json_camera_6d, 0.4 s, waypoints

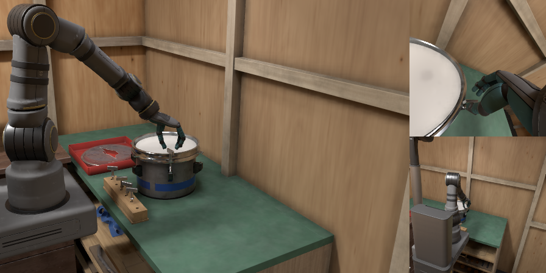R -102 26 1250, 3 91 40, 100 -3 -2, 25, tips 12 21 105, 20 58 106, 5 58 105. Base. Camera 618, 2 -95 -32
{"arm": {"position": [-0.102, 0.026, 1.250], "rotation": [0.004, -0.405, 0.914, 0.999, -0.028, -0.016], "gripper": 0.025, "thumb": [0.012, 0.021, 0.105], "index": [0.020, 0.058, 0.106], "middle": [0.005, 0.058, 0.105]}, "base": [0.000, 0.000, 0.000]}

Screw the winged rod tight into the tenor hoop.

{"arm": {"position": [-0.104, 0.039, 1.255], "rotation": [0.125, -0.395, 0.910, 0.991, 0.014, -0.130], "gripper": 0.008, "thumb": [0.014, 0.034, 0.101], "index": [0.019, 0.048, 0.103], "middle": [0.005, 0.051, 0.103]}, "base": [0.000, 0.000, 0.000]}
